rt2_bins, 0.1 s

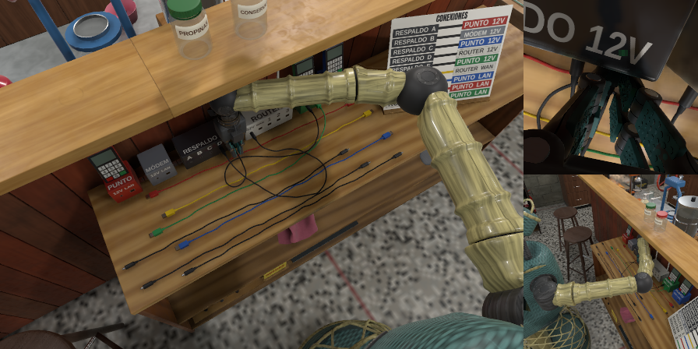R 844 -70 48, 0 0 -100, -10 -99 0, 10. Base. Camera 293 189 958, 40 -26 -88, -59 -81 -3

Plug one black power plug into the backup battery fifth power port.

0 128 128 128 128 128 128 255 128 128 128
